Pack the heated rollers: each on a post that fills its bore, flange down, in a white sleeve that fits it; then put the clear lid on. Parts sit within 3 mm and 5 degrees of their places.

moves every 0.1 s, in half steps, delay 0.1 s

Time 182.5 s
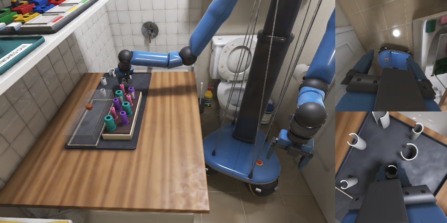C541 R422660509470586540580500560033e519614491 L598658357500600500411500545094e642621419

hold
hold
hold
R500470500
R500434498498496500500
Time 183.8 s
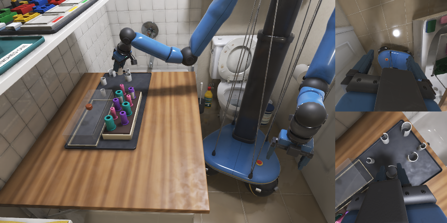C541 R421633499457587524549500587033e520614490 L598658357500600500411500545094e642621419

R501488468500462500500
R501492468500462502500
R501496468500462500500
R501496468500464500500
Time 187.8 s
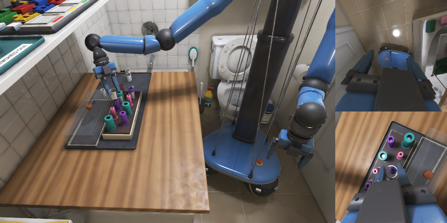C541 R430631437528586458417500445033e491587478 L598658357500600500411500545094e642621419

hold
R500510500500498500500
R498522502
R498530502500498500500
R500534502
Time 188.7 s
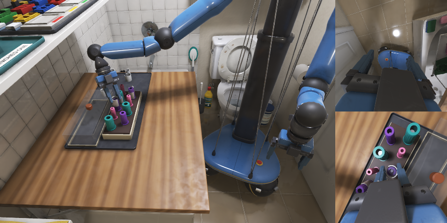C541 R429644437529586458417500444033e490585478 L598658357500600500411500545094e642621419

R500520500
R500508500500500502500
hold
hold
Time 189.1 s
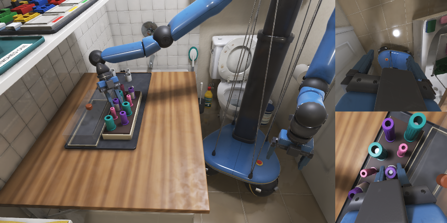C541 R429649437528586459417500444033e489583478 L598658357500600500411500545094e642621419

hold
hold
hold
hold
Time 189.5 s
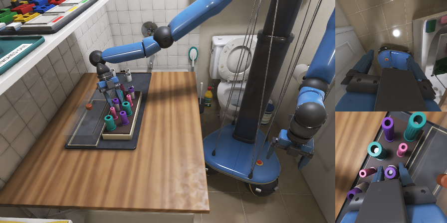C541 R429650437528587458417500444043e489584478 L598658357500600500411500545094e642621419

R500466500
R502434502
R504416515500506500500
R506418529500514498495
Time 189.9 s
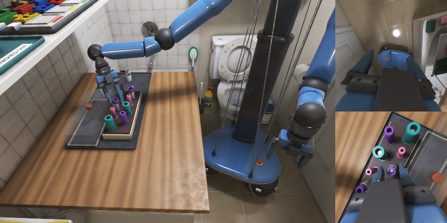C541 R429641437527587458417500444043e491586478 L598658357500600500411500545094e642621419

R508452552500524498500
R513492573500532500500
R514512581498536500500
R512516581498536498500
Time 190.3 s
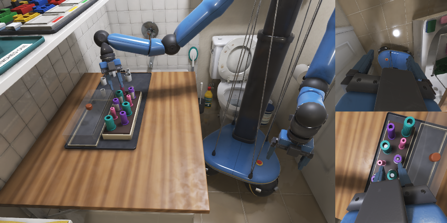C541 R431633450518587454408499462038e497596485 L598658357500600500411500545094e642621419

R512518581500536498500
R514518579500536500500
R514518579500536500500
R512520581500534500500
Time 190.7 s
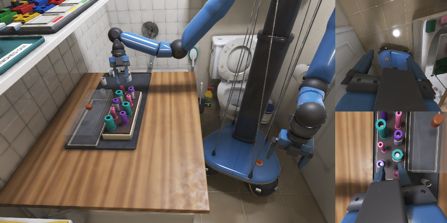C541 R434637468505586450401500489038e507606494 L598658357500600500411500545094e642621419

R512526579500534500500
R511536573500532500500
R507544548500520498500
R503546521500508498500
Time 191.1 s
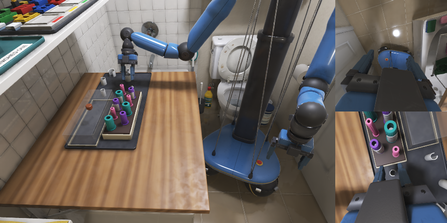C541 R437643484493586450401500514038e517613501 L598658357500600500411500545094e643621419

R501534506502504500500
R500518500
hold
hold
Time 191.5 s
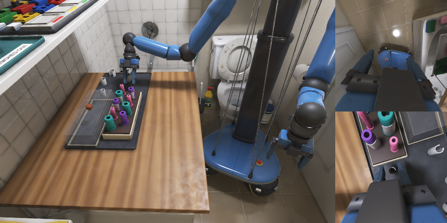C541 R437650485492587451401500516038e519614502 L598658357500600500411500545094e643621419

hold
R502516502
R502534502
R500546502
R500544500500498500484
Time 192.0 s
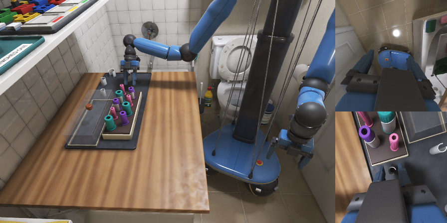C541 R437653486492587451401500516038e520614502 L598658357500600500411500545094e642621419

R502532500
R500516500
R500506500
hold
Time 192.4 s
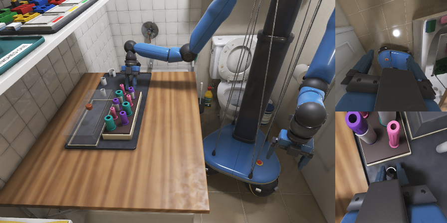C541 R437661486493587451401500515026e520615502 L598658357500600500411500545094e642621419

hold
hold
hold
R500466500500502500500
R498432500500506500500
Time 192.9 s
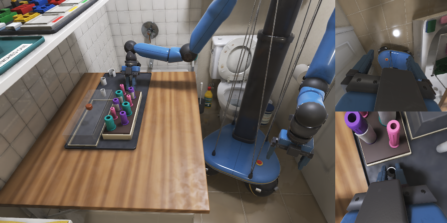C541 R437660486493587451401500516025e520615502 L598658357500600500411500545094e642621419

R497420495500518500500
R495424491498528500500
R493440491498534500500
R491456491500536500500
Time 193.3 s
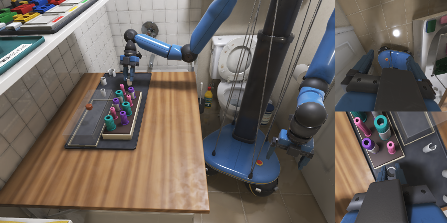C541 R436643485484587453405500531025e521615501 L598658357500600500411500545094e642621419

R491470493500538500500
R491476493500538500500
R493480491500536500500
R493482493500536500500
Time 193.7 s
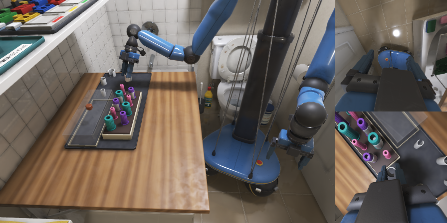C541 R434637483472587459418500557025e524617499 L598658357500600500411500545094e642621419

R493486495500536500500
R493488493500536500500
R493490493500538500500
R495490493500538502500
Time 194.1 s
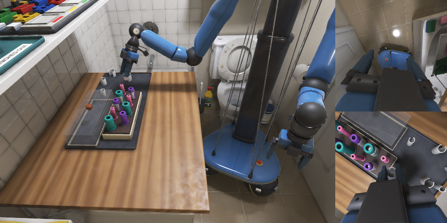C541 R433634481461587469437500578025e527618496 L598658357500600500411500545094e642621419

R495492495500536502500
R495494495500536500500
R493494493500536500500
R495496495500538500500
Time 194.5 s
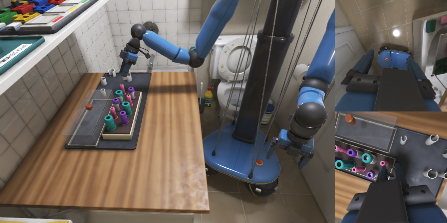C541 R431632480454586481461500592025e529619494 L598658357500600500411500545094e642621419

R495496495500538500500
R495496493500536500500
R497496495500536500500
R497496495500536500500
